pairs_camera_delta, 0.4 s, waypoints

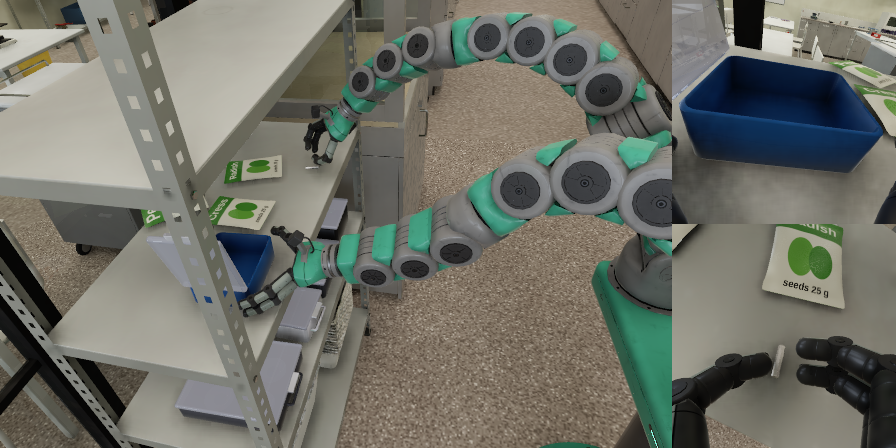R -63 -178 1183, -60 60 53, -27 -78 57, 18, tips 0 -18 129, 12 17 131, -12 17 131. L -151 84 883, -92 11 37, 18 -71 68, 126, tips 0 96 131, 12 -94 134, -12 -94 134. Camera 643, -8 -77 -63

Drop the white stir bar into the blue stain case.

R: position x=-2 y=+18 z=+13 rotation rx=+1.2 ry=+3.4 rz=-4.9 grip=-1 thumb thumb_x=+0 thumb_y=+0 thumb_z=-1 index index_x=+0 index_y=+0 index_z=+0 middle middle_x=+0 middle_y=+0 middle_z=+0 | L: position x=-4 y=+1 z=+2 rotation rx=+0.1 ry=-0.1 rz=+0.1 thumb thumb_x=+0 thumb_y=-7 thumb_z=+6 index index_x=+0 index_y=+10 index_z=+7 middle middle_x=+0 middle_y=+10 middle_z=+7
